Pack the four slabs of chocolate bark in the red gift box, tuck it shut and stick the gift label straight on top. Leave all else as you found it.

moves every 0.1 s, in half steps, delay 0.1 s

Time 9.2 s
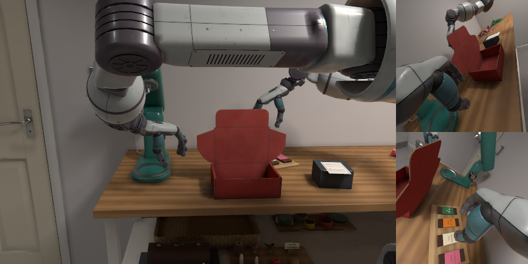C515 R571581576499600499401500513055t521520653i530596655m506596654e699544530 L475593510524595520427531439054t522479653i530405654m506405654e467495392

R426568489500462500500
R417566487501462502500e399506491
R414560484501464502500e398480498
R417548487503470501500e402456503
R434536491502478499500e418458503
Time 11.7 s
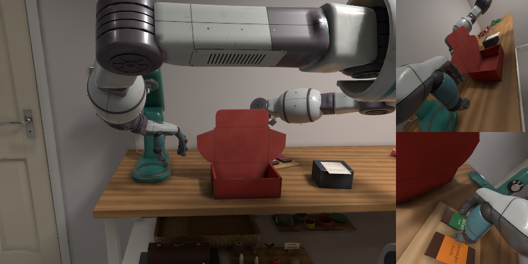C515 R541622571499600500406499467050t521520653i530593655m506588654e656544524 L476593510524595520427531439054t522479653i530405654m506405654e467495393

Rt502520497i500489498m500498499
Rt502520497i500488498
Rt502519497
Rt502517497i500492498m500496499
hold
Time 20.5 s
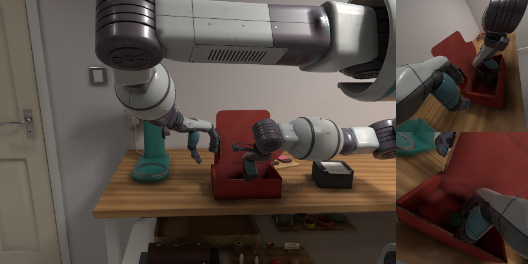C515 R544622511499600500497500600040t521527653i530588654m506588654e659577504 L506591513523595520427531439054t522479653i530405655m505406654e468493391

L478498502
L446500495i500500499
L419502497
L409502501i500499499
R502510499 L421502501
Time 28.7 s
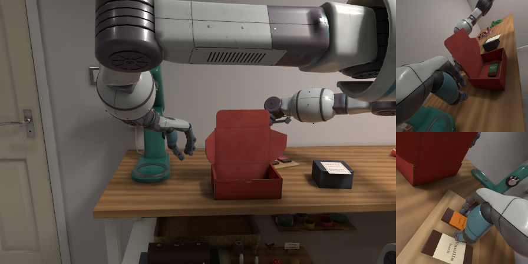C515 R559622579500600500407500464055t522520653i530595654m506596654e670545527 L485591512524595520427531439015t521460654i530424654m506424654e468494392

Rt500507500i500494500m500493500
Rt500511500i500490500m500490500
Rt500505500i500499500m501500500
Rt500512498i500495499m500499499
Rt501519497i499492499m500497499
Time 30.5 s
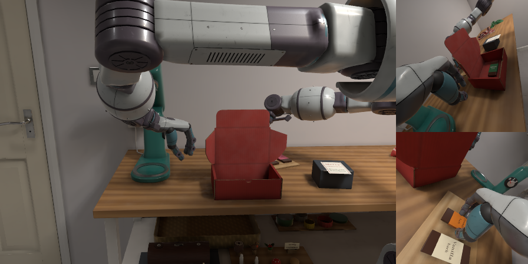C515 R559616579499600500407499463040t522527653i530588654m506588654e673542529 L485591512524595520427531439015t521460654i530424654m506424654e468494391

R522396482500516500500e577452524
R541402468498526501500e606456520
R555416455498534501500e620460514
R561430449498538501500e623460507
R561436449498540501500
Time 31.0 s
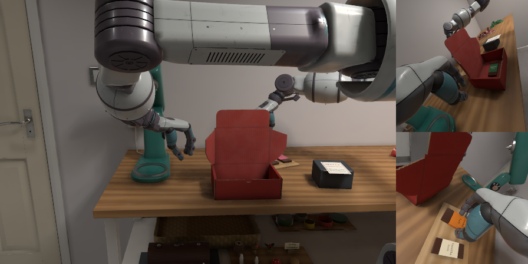C515 R566594573500600501402500480040t522527653i530588654m506588654e693533534 L485591512524595520427531439015t521460654i530424654m506424654e468494392

R561440449497540502500
R558442449498540501500
R554448446497540499500
R548452443497540499500
R539458441498542501500
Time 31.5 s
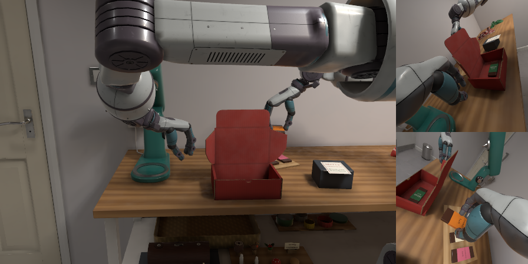C515 R581578560499600501401499515040t522527653i530588654m506588654e719522533 L485591512524595520427531439015t521460654i530424654m506424654e468494392

R531462439498542501500
R525468436497540499500
R520470437499540498500e513484499
R516476434499540498500e499488503
R511480433499540498500e487494506
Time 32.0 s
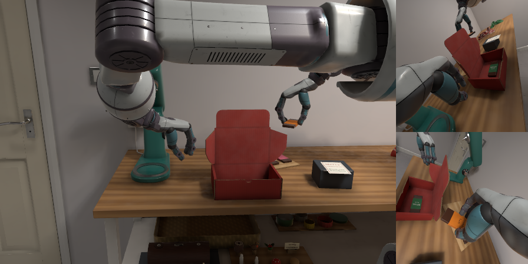C515 R590569544499600500413499550040t522527653i530588654m506588654e729517531 L485591512524595520427531439015t521460654i530424654m506424654e468494392

R504484430499540498500e473500509
R499490428499540498500
R490500425499540498500
R477514423500540496500
R462528418500540496500e384526521
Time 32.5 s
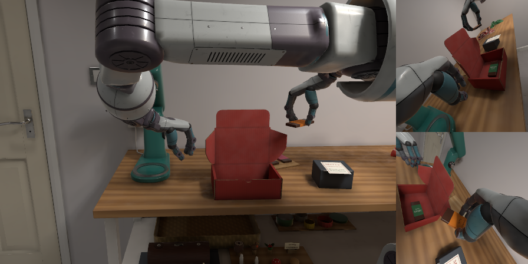C515 R591565526498600500437499577040t522527653i530588654m506588654e722518533 L485591512524595520427531439015t521460654i530424654m506424654e468494392

R444544419500538496500e367538515
R430556426501534497500e356550505
R419566439501532497500e354556494
R413572457501530497500e360558484
R407572477499530498500e369554476
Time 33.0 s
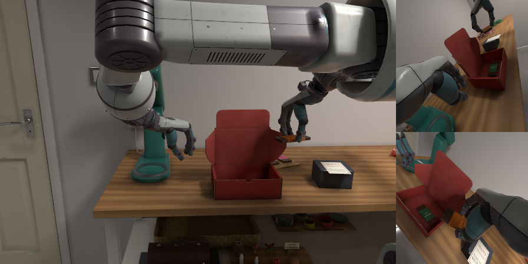C515 R577576508499600500465500594040t522527653i530588654m506588654e691529535 L485591512524595520427531439015t521460654i530424654m506424654e468494392

R404570495499530498500e381550469
R405566508500528500500e392544467
R407562516502526499500e401538464
R420556515502522499500e419542462
R438540514501516502500e443550460
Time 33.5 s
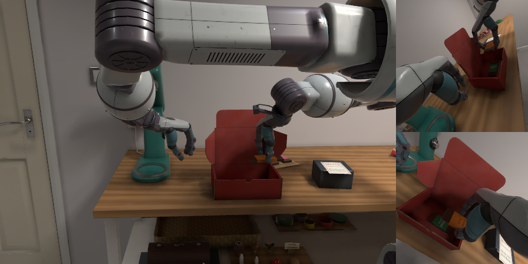C515 R554593506500600499490501600040t522527653i530588654m506588654e662542527 L485591512524595519427531439015t521460654i530424654m506424654e468494392

R463526508501510502500e470546469
R486512504e488526484
hold
hold
hold
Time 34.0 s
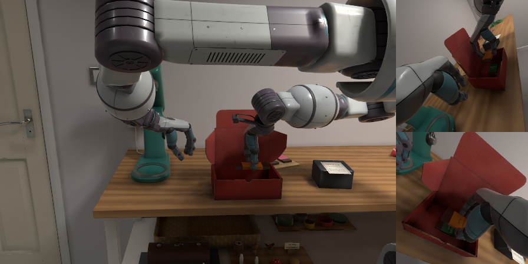C515 R545599508500600500499500600040t522527653i530588654m506588654e653550521 L485591512524595520427531439015t521460654i530424654m506424654e468494392

hold
R498518501
R499538503e507536484
R502560503e514570466
R501572502e519590454
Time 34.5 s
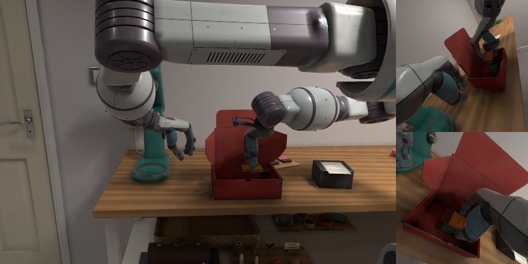C515 R544602509500600500499500600040t522527653i530588654m506588654e654552520 L485591512524595520427531439015t521460654i530424654m506424654e468494392

R501570502e518584452
R502560499e515570458
R501544502e511542472
R500534500t501512498i500493499m500496499
R500516500t500504500i500497500m500499500
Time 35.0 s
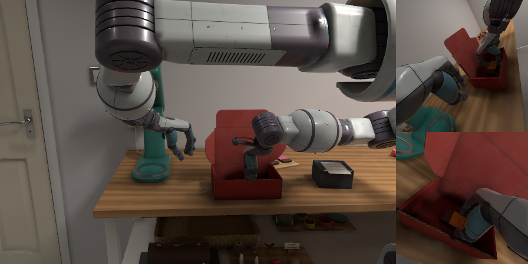C515 R545618509500600500499500600040t522527653i530588654m506588654e657571509 L485591512524595520427531439015t521460654i530424654m506424654e468494392

Rt500499500i500501500m500501500
hold
R500504500t500499500i500501500m500501500
Ri500501500m500501500
Rt500497500i500503500m500503500
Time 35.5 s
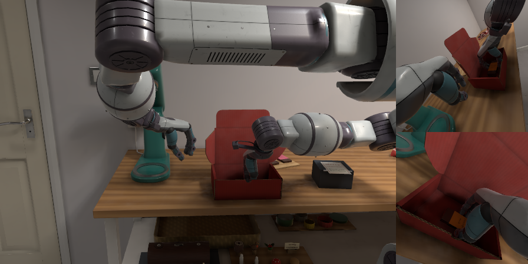C515 R545620509500600500499500600044t522525653i530590655m506590654e658572509 L485591512524595520427531439015t521460654i530424654m506424654e468494392

Rt500495500i500506500m500506500
Ri500505500m500505500
Ri500502500
Rt500498500
hold
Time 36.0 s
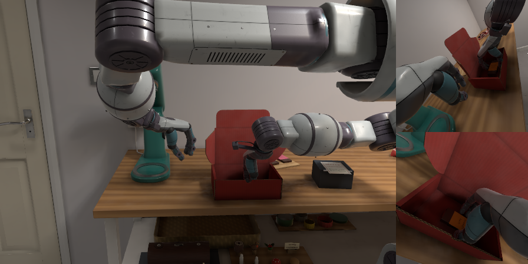C515 R545620509500600500499500600054t521520653i530595655m505595655e658572509 L485591512524595520427531439015t521460654i530424654m506424654e468494392

hold
hold
hold
R502498499
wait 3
R500476500
R500448500
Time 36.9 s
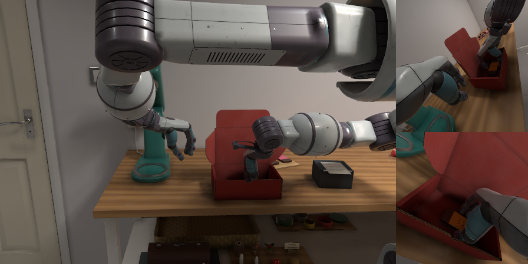C515 R545620509500600500499500600055t522520653i530595655m505595655e658572509 L485591512524595520427531439015t521460654i530424654m506424654e468494392

R499416498t499500500e488470519
R502400496499498498500t500501500e486462523
R518394491499492498500e503462528
R543404486500486500500e529446544
R575428481500478500500e566438559
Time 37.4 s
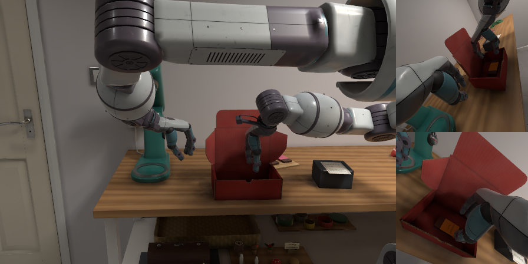C515 R547597508500600500495500600054t521520653i530595655m506595655e657565513 L485591512524595520427531439015t521460654i530424654m506424654e468494392

R596444482499470498500e593440558
R606454490499466498500e613428560
R604448505499464498500e624422554
R594440528499466498500e628426542
R583438545496466498500e630440527
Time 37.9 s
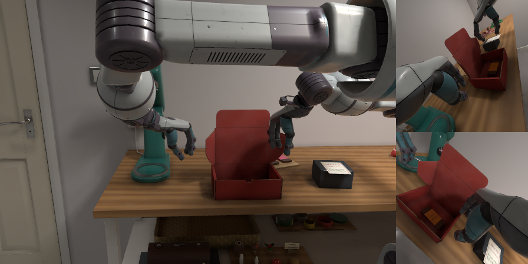C515 R571582506499600501468498595054t521521653i530595655m506595655e680547528 L485591512524595520427531439015t521460654i530424654m506424654e468494392

R570438565496466498500e629440516
R557442575497464499500e622442508
R539456580498462501500e604464498
R523474577498460501500e584488489
R509488574498460501500
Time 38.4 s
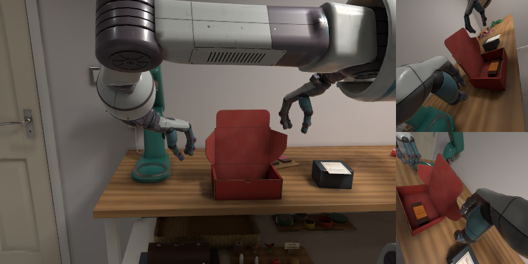C515 R586568525500600500437500578054t521521653i530595655m506595655e714533531 L486591512524595520427531439015t521460654i530424654m506424654e468494392

R500496570498460501500
R494506567498460501500
R488510566499460503500
R487514564499460503500
R486518562501460502500
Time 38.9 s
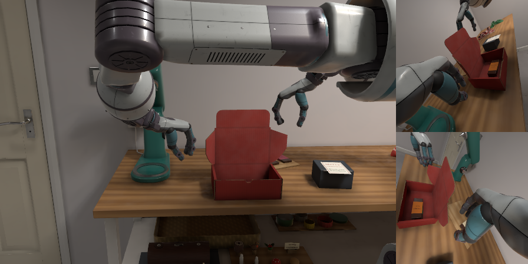C515 R584569540500600500416500554054t521521653i530595655m506595655e721531530 L485591512524595520427531439015t521460654i530424654m506424654e468494392

R486524558501460502500
R488528554499460503500i500501500
R490534550499460503500e488502503
R492538549501460502500
R492542545500460500500
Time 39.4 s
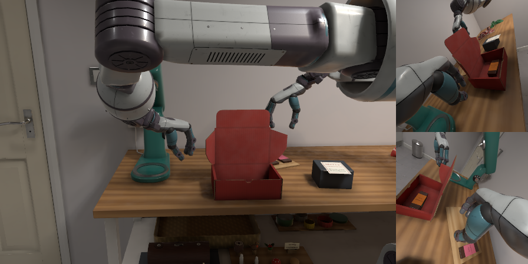C515 R581576553500600500402500520054t521521653i530596655m506595655e720530531 L485591512524595520427531439015t521460654i530424654m506424654e468494392

R493548542498460501500
R494550541500460500500
R495556543500460500500
R494560552500460500500
R492564563500462500500
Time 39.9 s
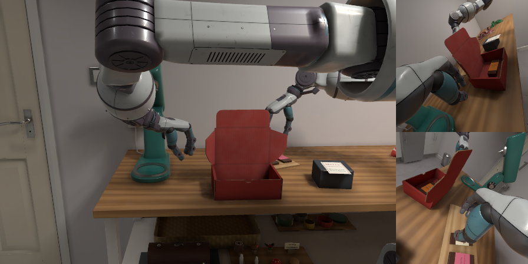C515 R579589564499600499401499484055t521521653i530596655m506595655e711536531 L485591512524595520427531439015t521460654i530424654m506424654e468494392

R489564574500468500500
R489560579503474501500
R492546568503482501500e428500504
R494530548
R498510527503498498500
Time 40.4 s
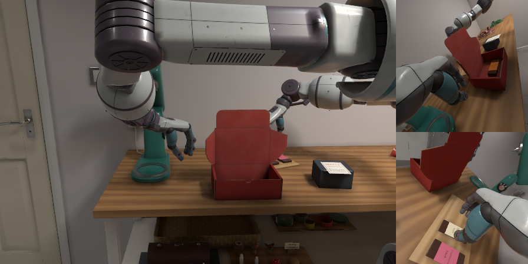C515 R577603582499600498408498461055t521521653i530596655m506595655e691541531 L485591512524595519427531439015t521460654i530424654m506424654e468494392

R500504507
hold
hold
R500518500
R499538503500498500500
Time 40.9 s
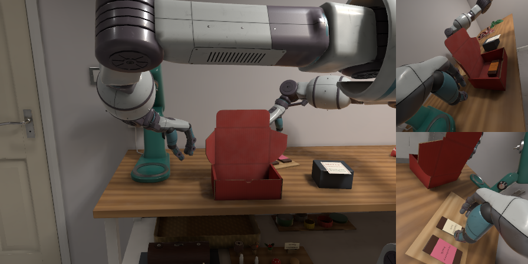C515 R577604584499600500408499461055t521521653i530596655m506595655e688540531 L485591512524595520427531439015t521460654i530424654m506424654e468494392

R500558500
R499562503
R500558500
R500548500
R501536502
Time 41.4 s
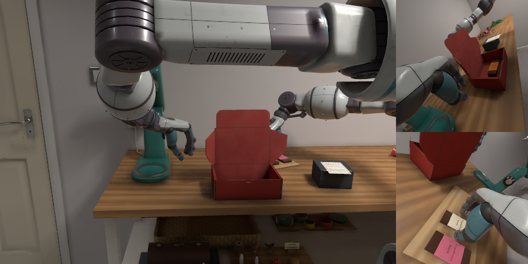C515 R577618584499600499408499460055t521521653i530596655m506595655e684547529 L485591512524595520427531439015t521460654i530424654m506424654e468494392

R500530500
R502520499
Rt500502500i500498500m500498500
R502512499t500505500i500495500m500495500
Rt500509500i500491500
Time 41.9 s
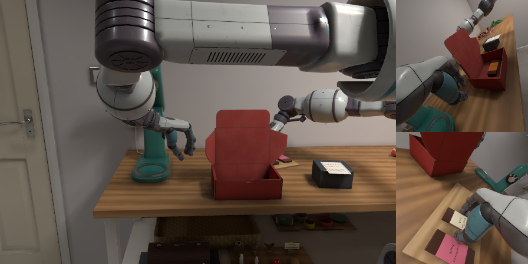C515 R577622584500600500408500460054t521520653i530595654m506595654e682549527 L485591512524595520427531439015t521460654i530424654m506424654e468494392

Rt500510500i500490500m500495500
Rt501506500i500495500m500495500
Rt501506500i500495500m500495500
Rt501506500
Rm500499500
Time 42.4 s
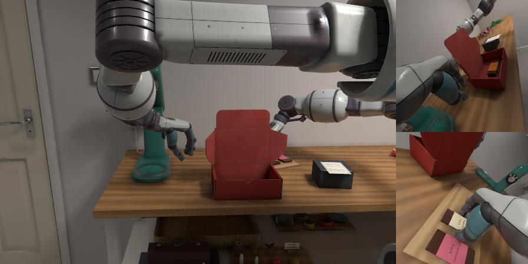C515 R577622584500600500408500460045t521522654i530588655m506587655e682549528 L485591512524595520427531439015t521460654i530424654m506424654e468494392

Rt501508499i500496499m500499499
Rt501515497i500493498m500497498
Rt502520496i500490497m500495498
Ri500491498
Rm500495499
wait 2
R497508499e503498501
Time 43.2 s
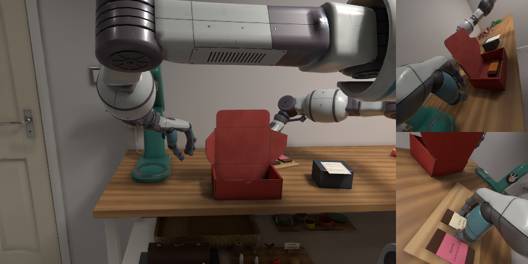C515 R577622584500600500408500460041t521524653i530585654m505585654e683549528 L485591512524595520427531439015t521460654i530424654m506424654e468494392

R497504499
R497498499
R499490498
R499470498
R502448499
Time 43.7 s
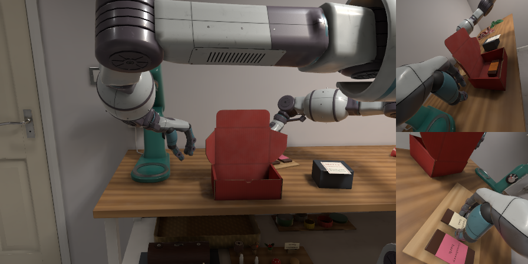C515 R577621584500600500408500460040t521525653i530586654m505586654e683548528 L485591512524595520427531439015t521460654i530424654m506424654e468494392

R501422495500502500500
R506406487498508501500e544462515
R510400470498518501500e571460513
R518408456498528501500
R522424447498536501500
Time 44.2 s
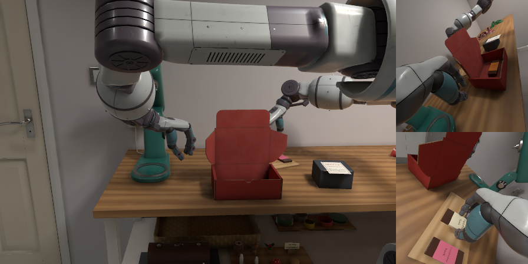C515 R578601582499600500406500466040t521525653i530586654m505586654e693540531 L485591512524595520427531439015t521460654i530424654m506424654e468494391

R524434443498538501500
R522442440498538501500
R520446441498538501500
R520448441498538501500e565464496
R520450441498538501500
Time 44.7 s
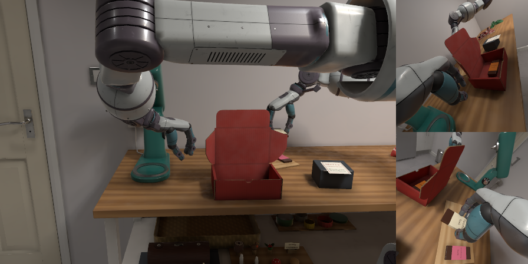C515 R583584567499600501400499499040t521525653i530586654m505586654e715533531 L485591512524595520427531439015t521460654i530424654m506424654e468494392

R519454439498538501500
R518460440497538499500
R515464440497538499500
R513466441498540501500
R511472437500540500500
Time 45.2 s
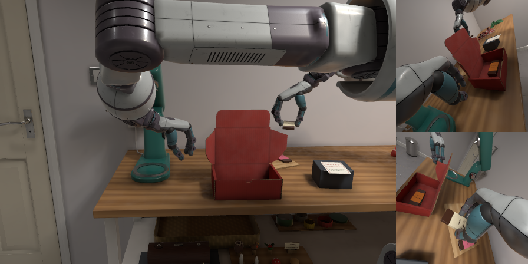C515 R589572552499600500405499532040t521525653i530586654m505586654e727526530 L485591512524595520427531439015t521460654i530424654m506424654e468494392

R511476437499538498500
R510478435499538498500
R508482437499538498500t500518497i500491498
R504488432499538498500
R496494432499538498500e455502515
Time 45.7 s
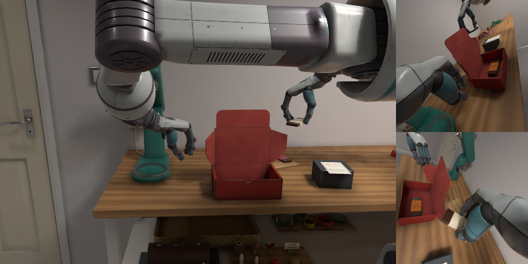C515 R592566536499600500422499563040t521525653i530586654m505586654e728526529 L485591512524595520427531439015t521460654i530424654m506424654e468494392

R487502428499538498500e436506518
R477512427501538497500e417516517
R464528424500538496500e393530513
R449544423500536496500e375540510
R434556430499532498500e366550499
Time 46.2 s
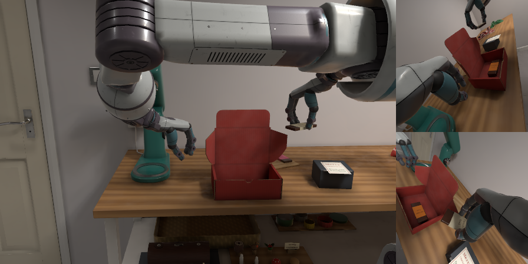C515 R588567518498600500448499585040t520525653i530586654m505586654e712530533 L485591512524595520427531439015t521460654i530424654m506424654e468494392

R423562441501530497500t502516497m501494499e363528501
R416566457501530497500e363506498
R412566474501530497500e372520486
R409566492499528498500e387554468
R408566506500526500500
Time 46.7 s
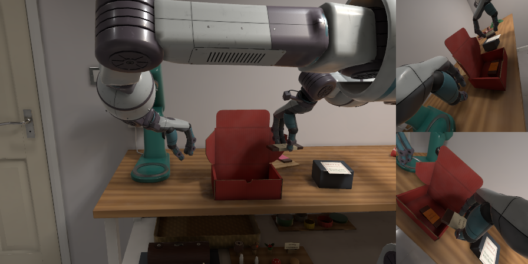C515 R569582505500600500474500597040t521525653i530586654m506586655e679538532 L485591512524595520427531439015t521460654i530424654m506424654e468494392

R412562516500526500500
R420556518500524500500i499492498
R436544513500518500500t501515497e434518472
R456530508503512501500
R478514506
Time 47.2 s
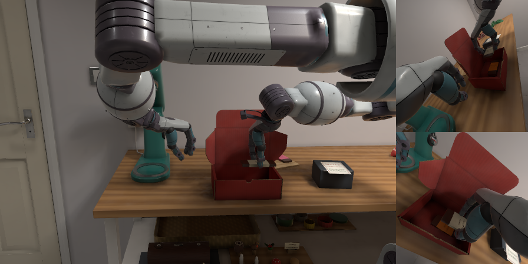C515 R548597507501600498496502600040t521525653i530586654m506586655e657549522 L485591512524595520427531439015t521460654i530424654m506424654e468494392

hold
R501500502
hold
R500504500t501516497i500491498m500494498
R500524500e504522491
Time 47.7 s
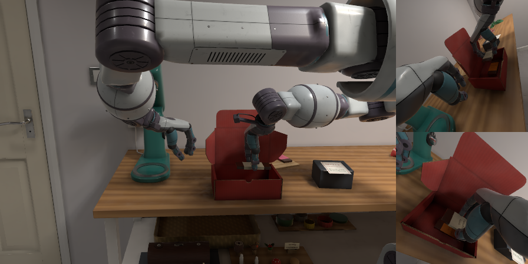C515 R545598508500600500498500600040t521525653i529586654m506586655e654549521 L486591512524595520427531439015t521460654i530424654m506424654e468494392

R500550500e509554476
R501570502e513572464
R501576502e515580456
R501564502e515574456
R501548497t501512498i500493499m500495499e511564461
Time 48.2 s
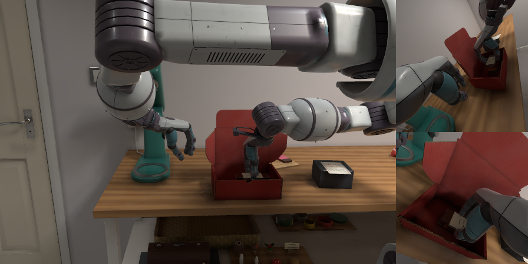C515 R545611509500600500498500600040t521525653i530586654m506586655e656562515 L485591512524595520427531439015t521460654i530424654m506424654e468494392

R500524500t500504500i500498500m500498500e507536477
Rt500499500i500501500m500501500
hold
Ri500501500m500501500
Rt500499500i500501500m500501500
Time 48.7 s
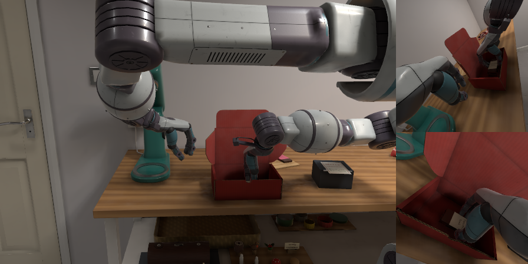C515 R545617509500600500498500600044t521523653i530587654m506587655e658570509 L485591512524595520427531439015t521460654i530424654m506424654e468494392

Rt500497500i500503500m500503500
Rt500494500i500508500m500509500
Rt501496500i500506500m500507500
Rt501499500i500504500
Rt501501500
